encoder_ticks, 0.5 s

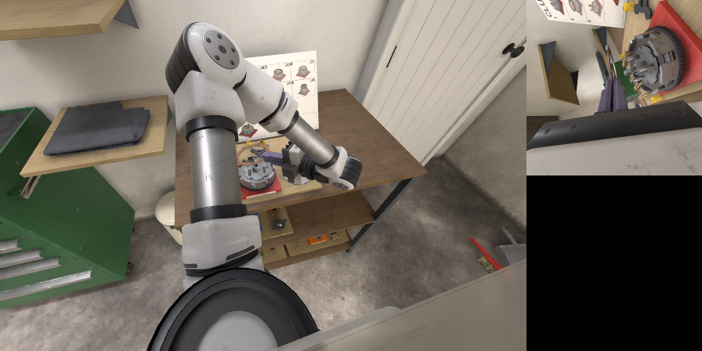R joints 1 121 123 125 107 115 -66, 652 -158 144, 73 62 -29, -23 -17 -96, 2. Torso joints 655. Camera 243 -23 582, 61 -18 -77, -29 -96 0
2055,3429,3445,3474,3269,3358,1293,2,655

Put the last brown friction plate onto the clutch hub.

2161,3390,3557,3432,3243,3352,1189,0,657
